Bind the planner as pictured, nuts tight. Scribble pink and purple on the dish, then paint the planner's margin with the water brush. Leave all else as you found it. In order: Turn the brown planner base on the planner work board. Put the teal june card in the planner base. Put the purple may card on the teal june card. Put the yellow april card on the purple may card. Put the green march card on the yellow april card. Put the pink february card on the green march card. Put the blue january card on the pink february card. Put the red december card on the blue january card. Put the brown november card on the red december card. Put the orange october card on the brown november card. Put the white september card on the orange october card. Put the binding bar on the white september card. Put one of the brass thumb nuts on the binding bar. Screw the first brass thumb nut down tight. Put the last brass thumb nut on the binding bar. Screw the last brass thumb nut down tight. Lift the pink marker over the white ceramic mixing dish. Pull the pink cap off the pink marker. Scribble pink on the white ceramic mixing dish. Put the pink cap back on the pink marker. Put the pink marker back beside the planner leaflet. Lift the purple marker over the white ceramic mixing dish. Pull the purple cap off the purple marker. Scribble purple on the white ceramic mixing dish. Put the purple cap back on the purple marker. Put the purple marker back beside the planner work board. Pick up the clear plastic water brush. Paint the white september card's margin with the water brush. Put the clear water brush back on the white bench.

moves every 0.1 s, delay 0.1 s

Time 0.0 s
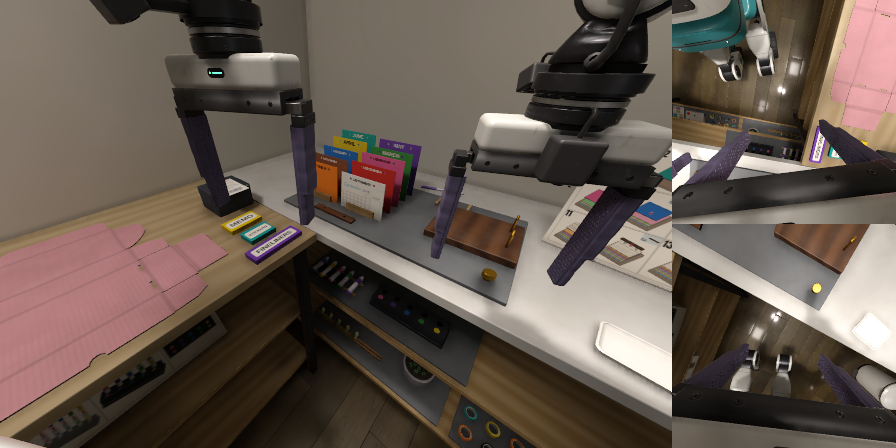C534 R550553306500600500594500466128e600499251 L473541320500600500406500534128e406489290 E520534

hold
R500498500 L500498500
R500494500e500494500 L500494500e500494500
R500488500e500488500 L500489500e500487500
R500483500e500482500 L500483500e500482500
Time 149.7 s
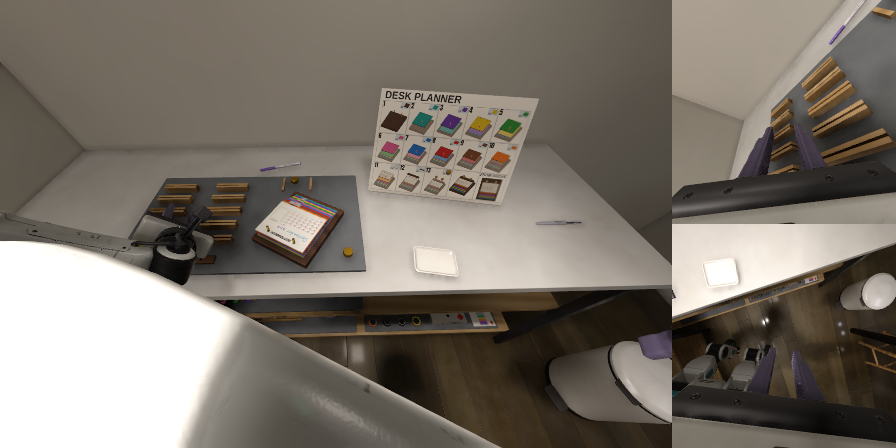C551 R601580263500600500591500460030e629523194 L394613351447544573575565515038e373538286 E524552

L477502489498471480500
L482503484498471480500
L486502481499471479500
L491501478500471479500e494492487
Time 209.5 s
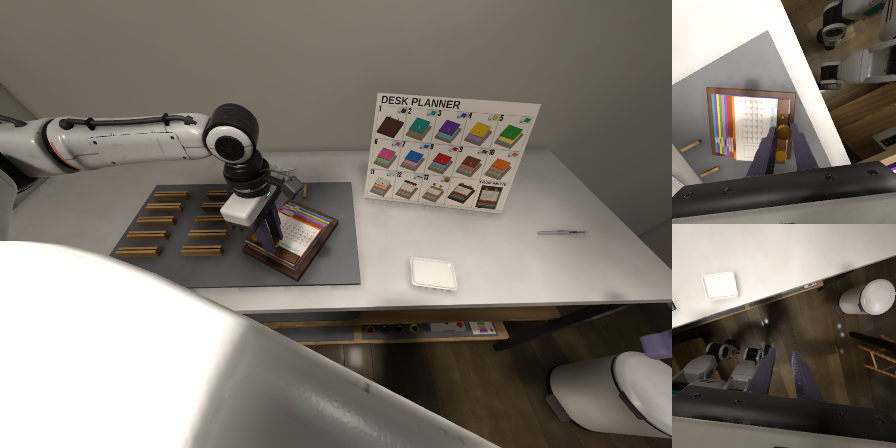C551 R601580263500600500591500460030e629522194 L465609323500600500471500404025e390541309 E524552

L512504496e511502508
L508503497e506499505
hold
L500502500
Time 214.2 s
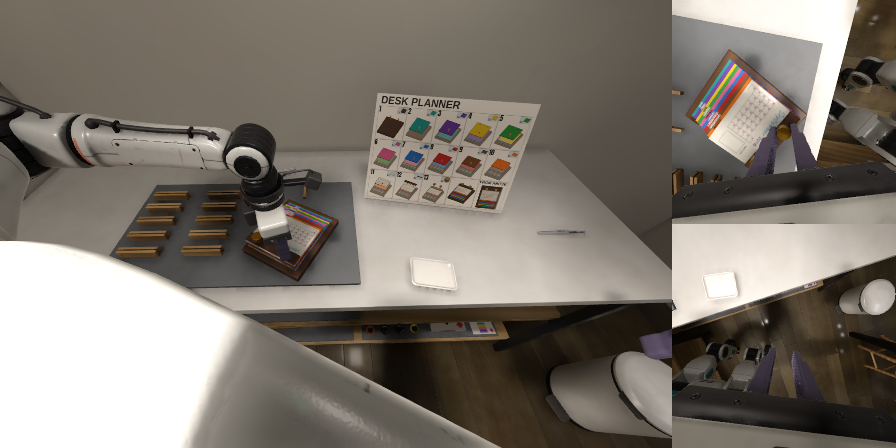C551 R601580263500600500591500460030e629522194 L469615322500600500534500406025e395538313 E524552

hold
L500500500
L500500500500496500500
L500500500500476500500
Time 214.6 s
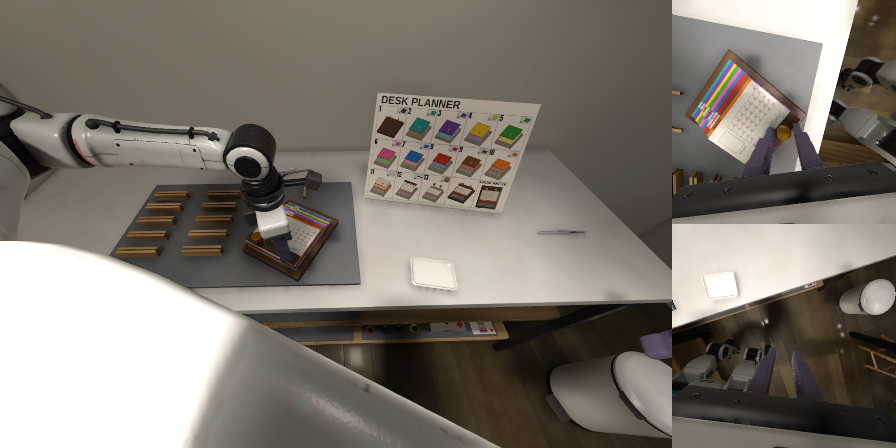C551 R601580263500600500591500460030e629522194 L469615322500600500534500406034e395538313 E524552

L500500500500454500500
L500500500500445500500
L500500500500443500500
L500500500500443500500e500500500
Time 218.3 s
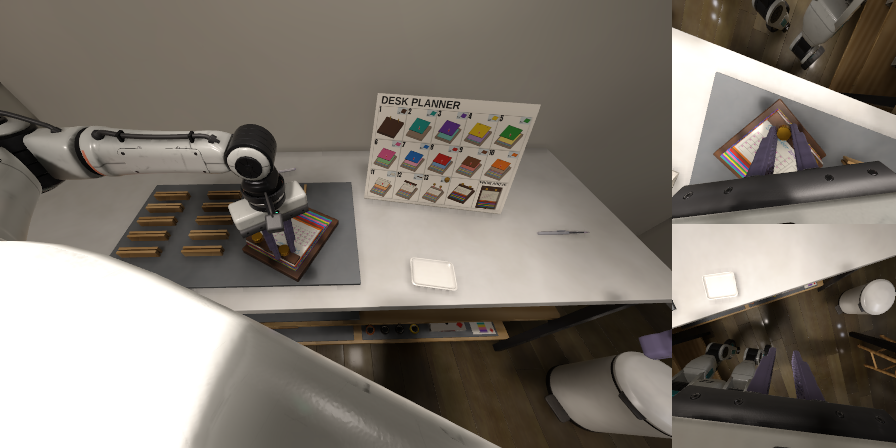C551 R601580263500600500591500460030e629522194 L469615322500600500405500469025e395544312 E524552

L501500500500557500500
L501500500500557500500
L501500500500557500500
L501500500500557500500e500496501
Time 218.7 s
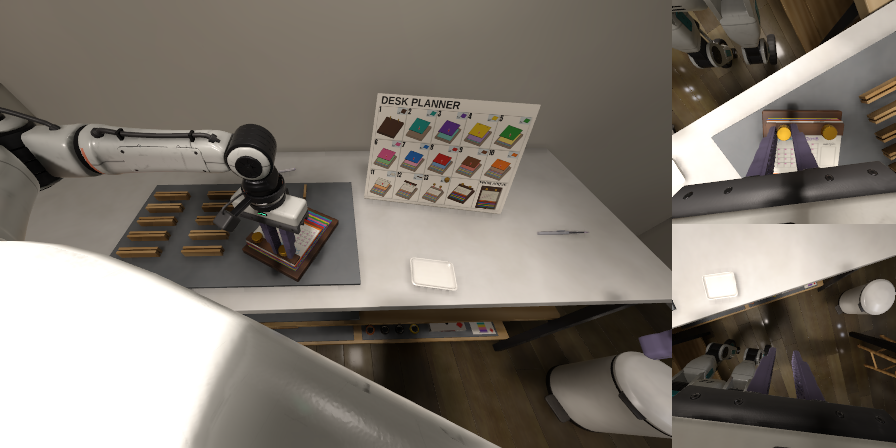C551 R601580263500600500591500460030e629522194 L469616322500600500415500553025e395543312 E524552

L500500500500557500500
L500500500500557500500
L500500500500557500500
L500500500500557500500
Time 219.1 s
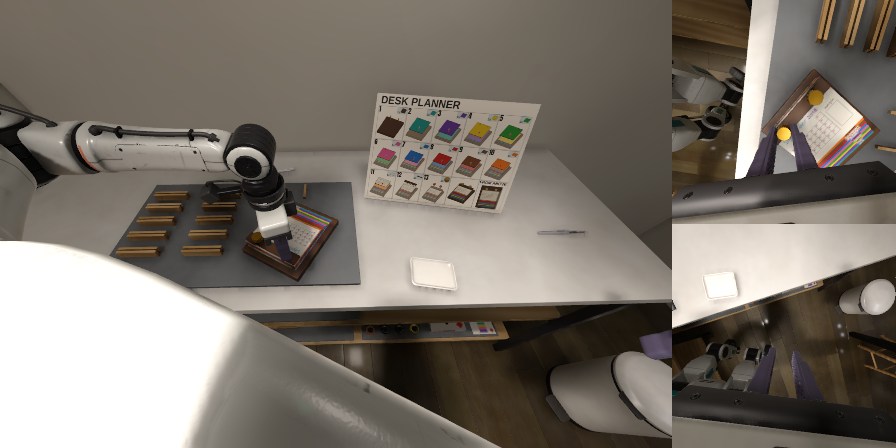C551 R601580263500600500591500460030e629522194 L469615322500600500476500597025e395542313 E524552

L500500500500557501500e502496502
L500500500500557501500
L500500500500557500500
L500500500500557500500
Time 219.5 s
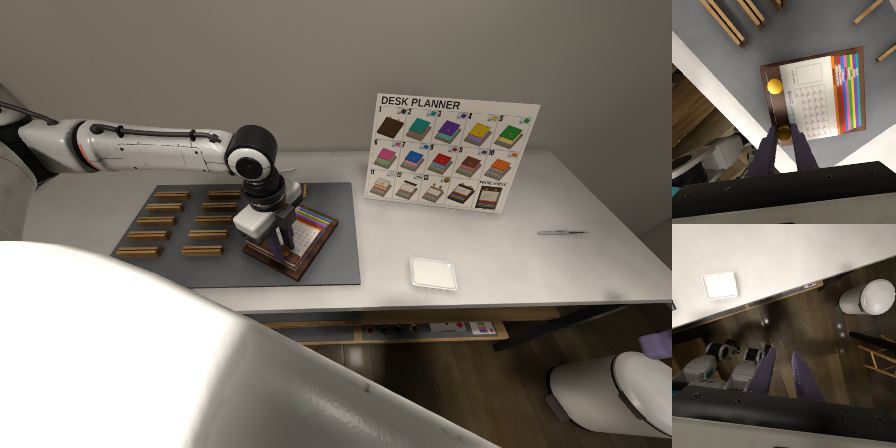C551 R601580263500600500591500460030e629522194 L469616322500600500568500573025e395541313 E524552

L500500500500557500500
L500500500499557500500e501496501
L500500500499557500500
L500500500500557500500
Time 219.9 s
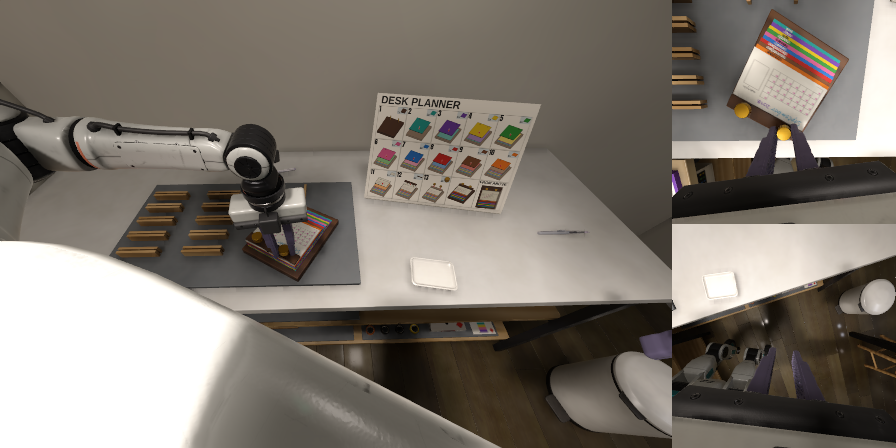C551 R601579263500600500591500460030e629522194 L469615322500600500600500494025e395539313 E524552

L500500500500557500500
L500500501500557500500
L500500501500557500500e502496501
L500500501500553500500
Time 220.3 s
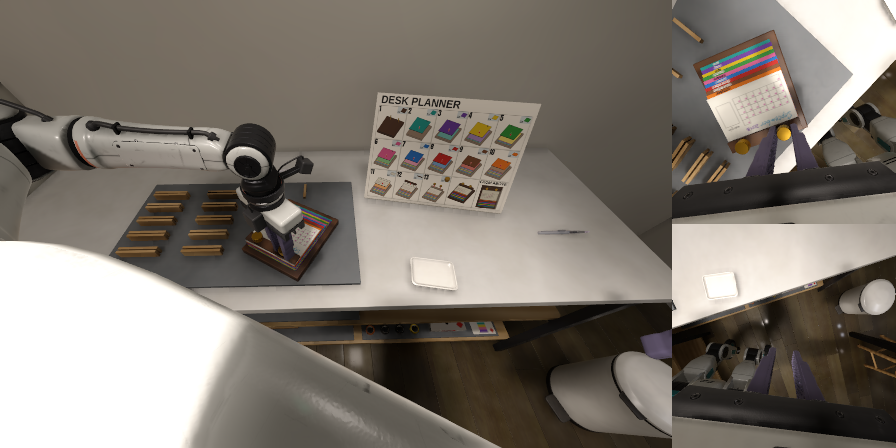C551 R601579263500600500591500460030e629522194 L469615322500600500560500420025e395539313 E524552

L500500500500533500500
L500500500500511500500
hold
hold
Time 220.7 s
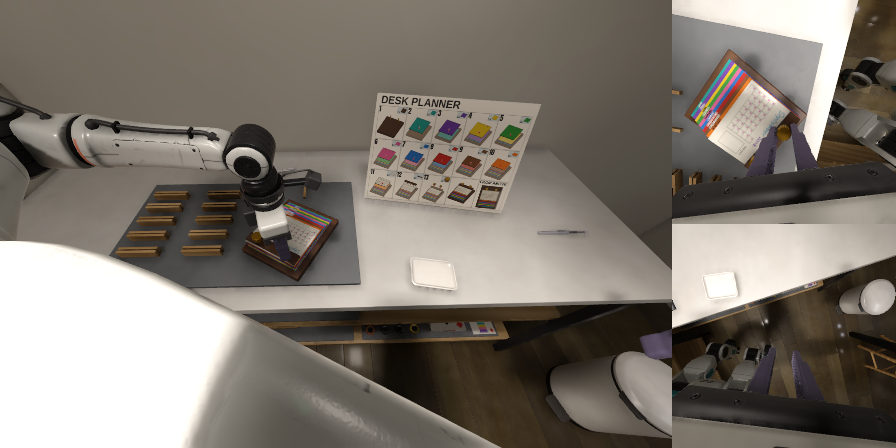C551 R601580263500600500591500460030e629522194 L469615322500600500534500406025e395538313 E524552

L500500500500500500510
L500500500500500500509
hold
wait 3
L500500500500487500500
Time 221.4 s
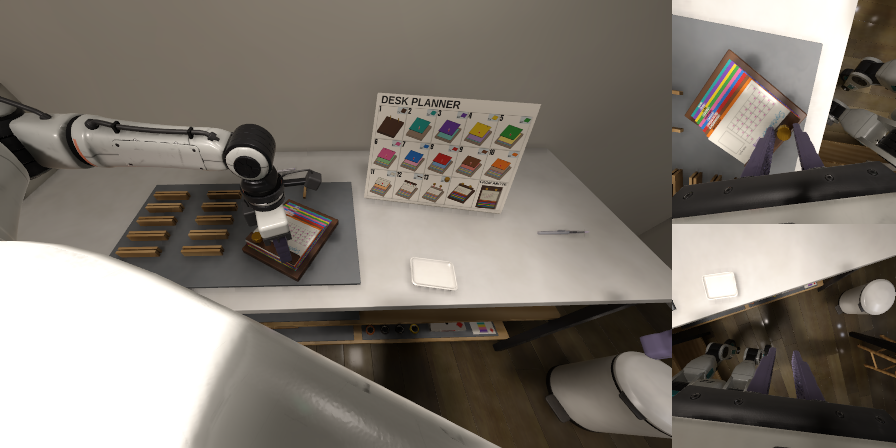C551 R601580263500600500591500460030e629522194 L469615322500600500534500406034e395538313 E524552

L500500500500464500500
L500500500500448500500
L500500500500443500500
L500500500500443500500e500499500
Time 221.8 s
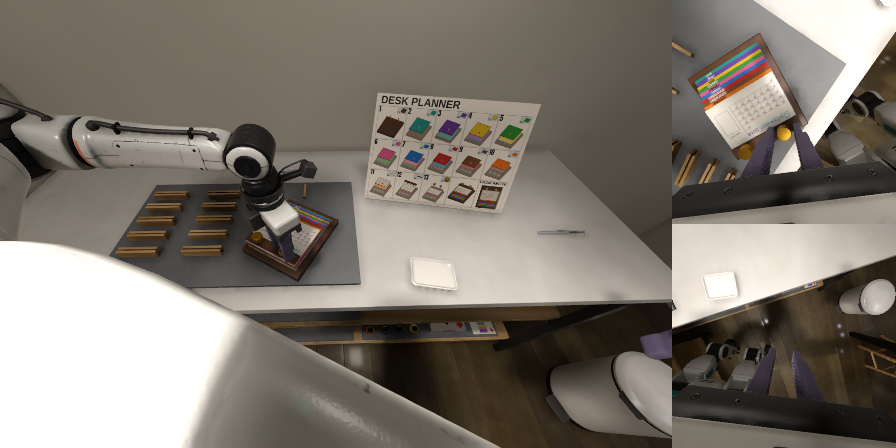C551 R601580263500600500591500460030e629522194 L469615322500600500573500432034e395539313 E524552

L500500500500443500500
L501500500500443500500
L500501500500443500500
L500500500501443500500
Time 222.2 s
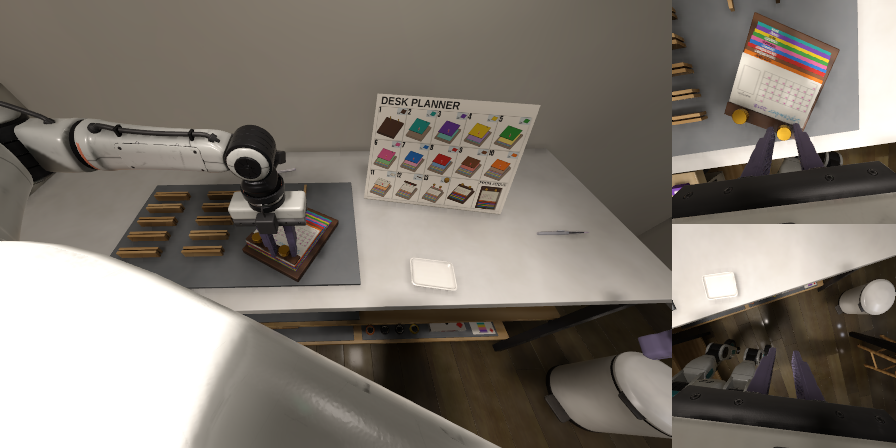C551 R601580263500600500591500460030e629523194 L469616322500600500599500513034e395540313 E524552

L500500500500443500500e502498501
L501500500500443500500
L501500500500443500500
L500500500500443500500
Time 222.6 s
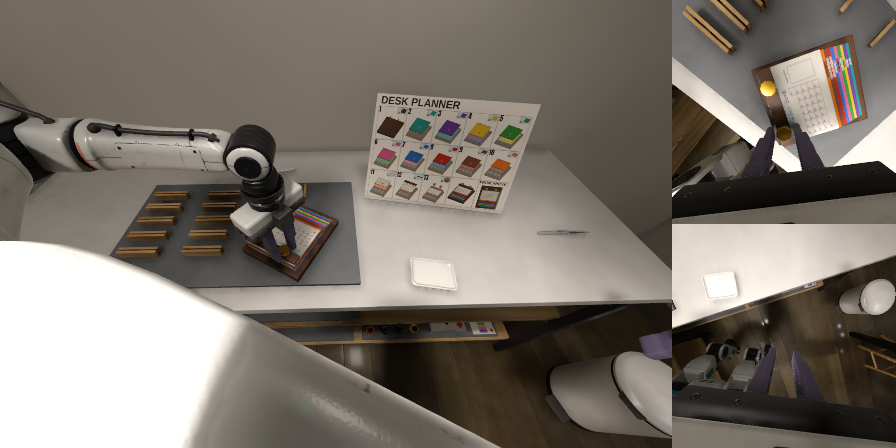C551 R601580263500600500591500460030e629522194 L469616322500600500553500585034e395540313 E524552

L500500500500443500500
L500500500500443500500
L500500500500443500500
L500500501500443500500e502499501
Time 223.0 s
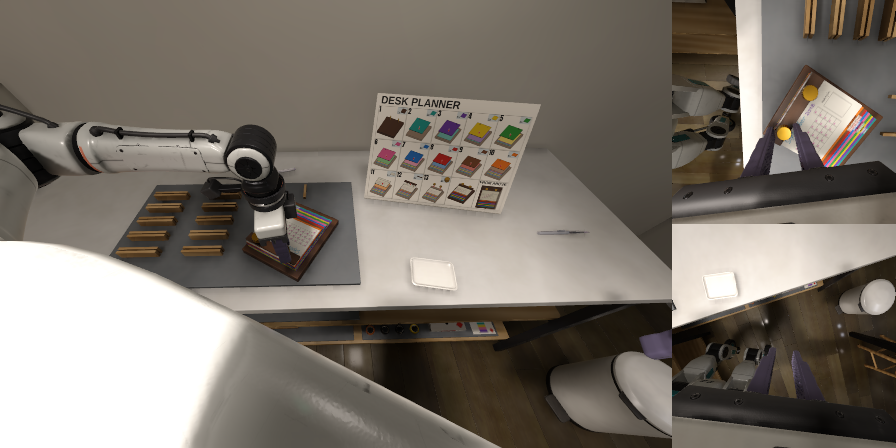C551 R601580263500600500591500460030e629522194 L469616322500600500459500591034e395542313 E524552

L500500500500443500500
L500500500500443500500
L500500500500443500500
L500500500500443500500
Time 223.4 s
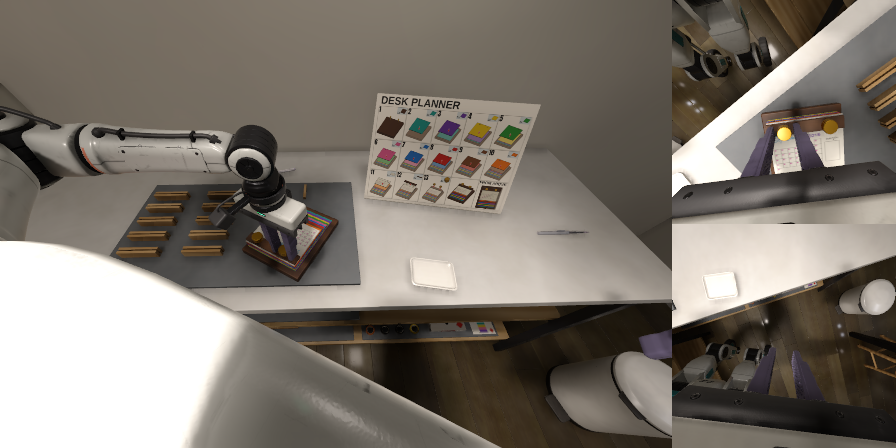C551 R601580263500600500591500460030e629522194 L469616322500600500404500526034e395543313 E524552

L499500500500443500500e498501499
L499500500500443500500
L500500500501443500500
L500500500501444500500e500500500
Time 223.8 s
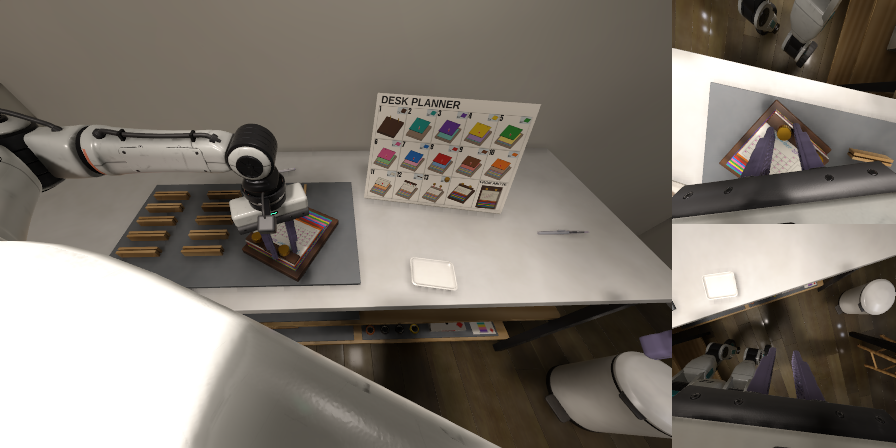C551 R601580263500600500591500460030e629522194 L469615322499600500418499443034e395544313 E524552

L500500500500444499500
L500500500500456499466
L500500500500479500500
L500500500
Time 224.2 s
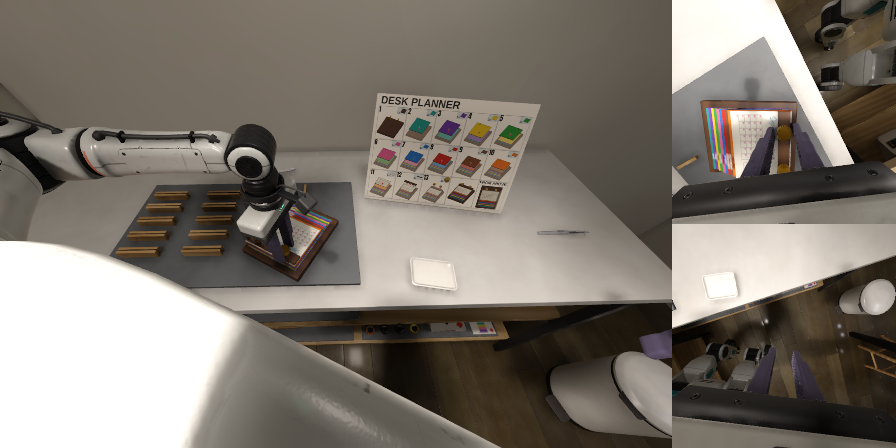C551 R601580263500600500591500460030e629522194 L469616322500600500476500403034e395544312 E524552

hold
hold
hold
L500500500500513500500
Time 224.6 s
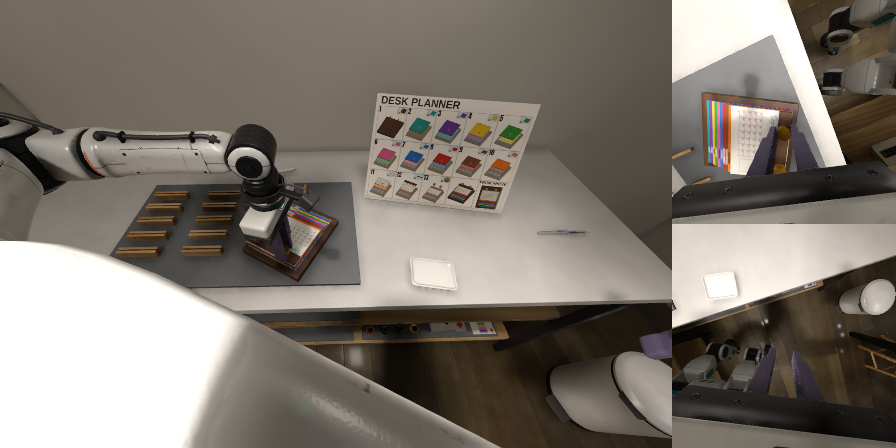C551 R601580263500600500591500460030e629522194 L469616322500600500477500403025e395544312 E524552

L500500500500536500500
L500500500500552500500
L500500501500556500500e500495501
L500500501500557500500
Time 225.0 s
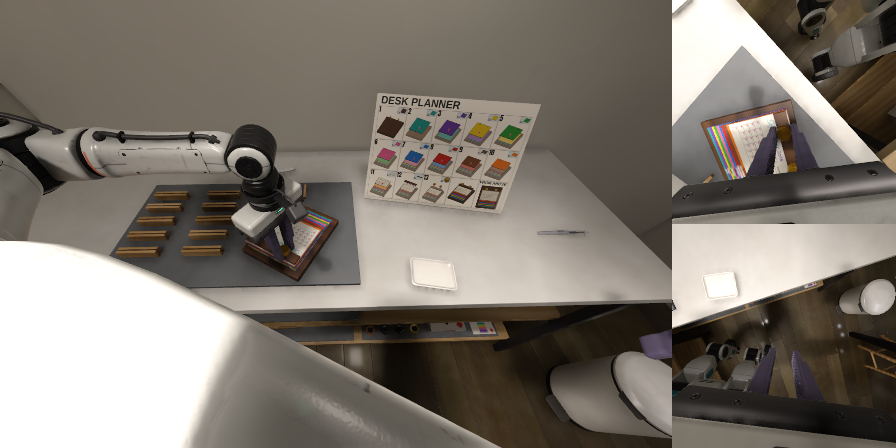C551 R601580263500600500591500460030e629522194 L469616322500600500427500432025e395543312 E524552

L500500500500557500500
L501500500500557500500
L501500500500557500500
L501500500500557501500e502497502
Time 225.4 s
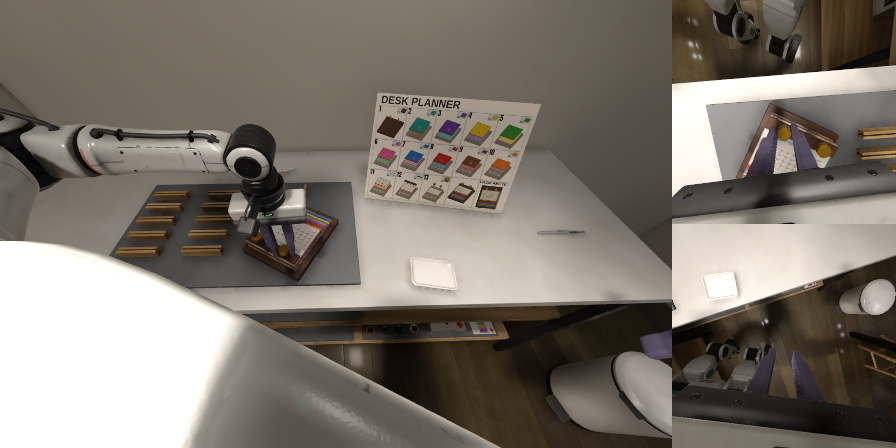C551 R601580263500600500591500460030e629522194 L469615322500600500401500512025e395543312 E524552

L501500500500557501500
L501500500500557500500
L501500500500557500500
L501500500500557500500e501496501
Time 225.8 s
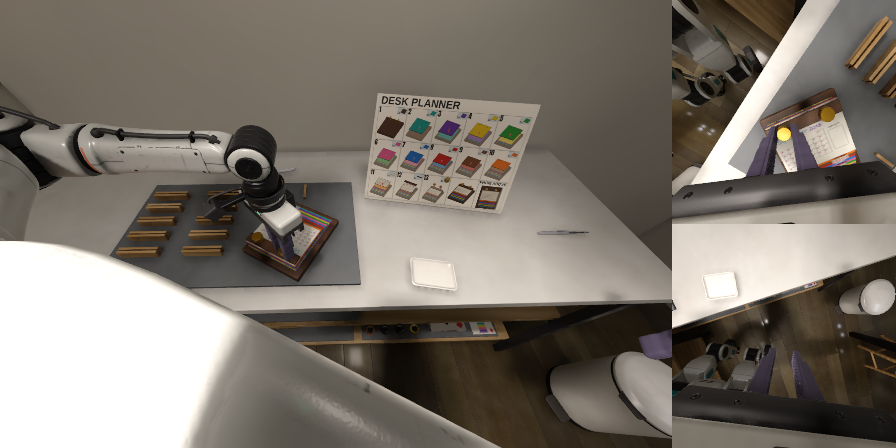C551 R601580263500600500591500460030e629522194 L469616322500600501437500578025e395542313 E524552

L501500500500557500500
L501500500500557500500
L501500500500557500500
L500500500500557500500
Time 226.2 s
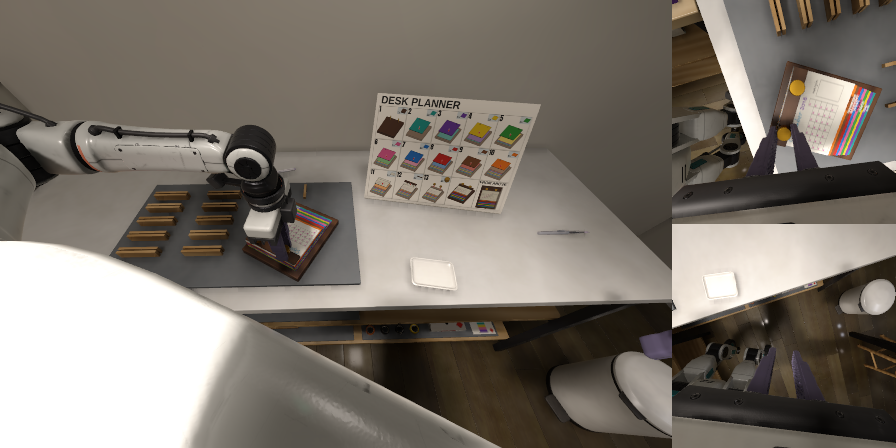C551 R601580263500600500591500460030e629522194 L469616322500600501530499595025e395541313 E524552

L500500500500558501500e500497501
L500500500500558501500
L500500500499557500500
L500500500499557500500
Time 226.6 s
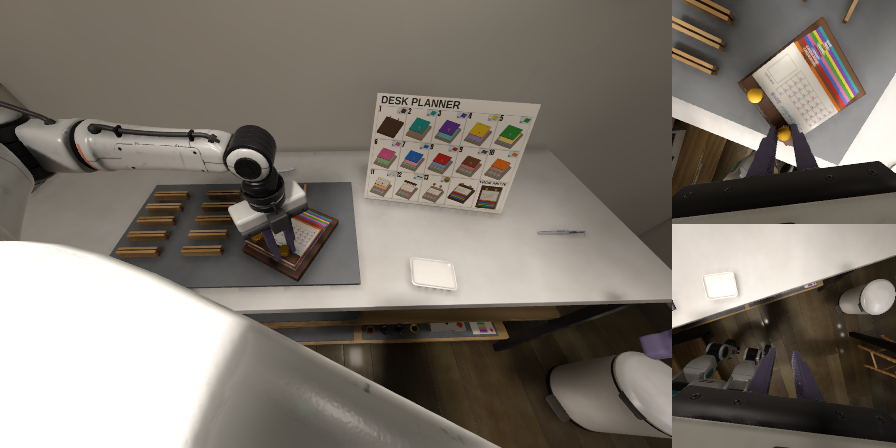C551 R601580263500600500591500460030e629522194 L469616322500600501593500537025e395540313 E524552

L500500500500557500500e502496501
L500500500500557500500
L500500500500557500500
L500500500500557500500
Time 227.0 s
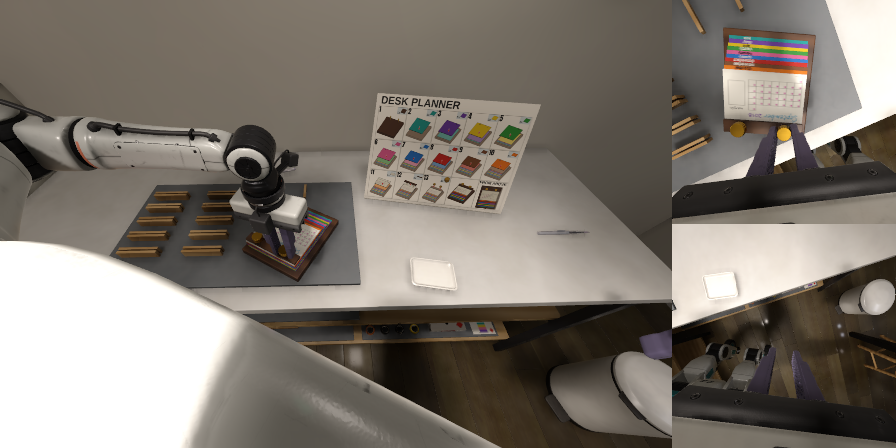C551 R601580263500600500591500460030e629522194 L469616322500600500588500452025e395539313 E524552

L500500500500557500500
L500500500500544500500e501495501
L500500500500520500500
L500500500500505500500
